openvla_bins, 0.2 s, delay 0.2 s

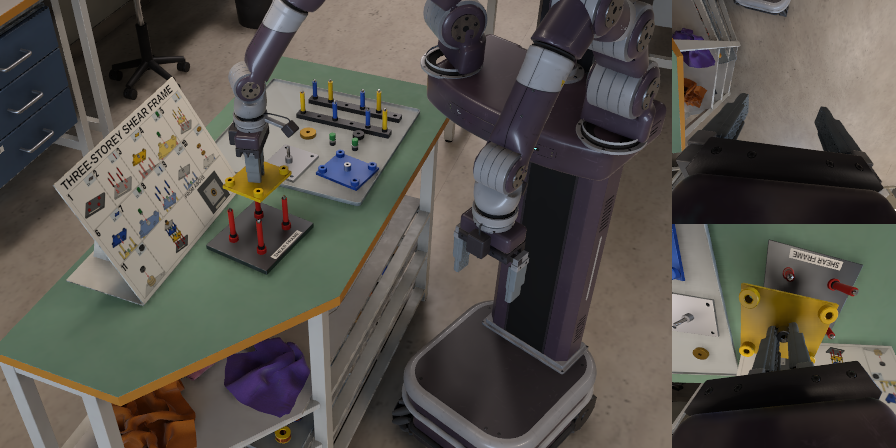R -170 -108 1845, 2 76 65, -17 64 -75, 16. L 248 87 1428, 2 76 65, 71 44 -55, 94. Base. Camera 2031, -2 -76 -65

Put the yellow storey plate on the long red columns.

129 141 121 128 128 128 0 128 128 128 128 128 128 255 128 128 128
